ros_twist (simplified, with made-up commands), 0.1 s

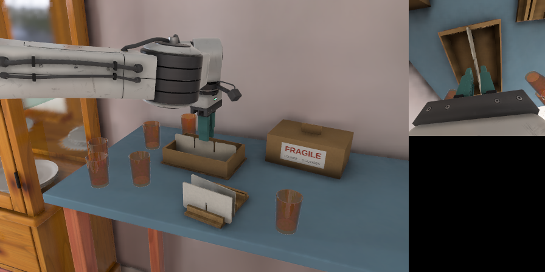R 937 -157 86, 1 1 -100, -100 2 -1, 20. Base. Camera 136 -533 461, 83 40 -39, 43 -90 0

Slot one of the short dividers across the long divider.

twist: {linear: {x: -0.092, y: -0.037, z: 0.108}, angular: {x: 0.02, y: 0.04, z: -0.09}}
gripper: {position: 0.020}
cmd_vel: {linear: {x: 0.000, y: 0.000}, angular: {z: 0.00}}
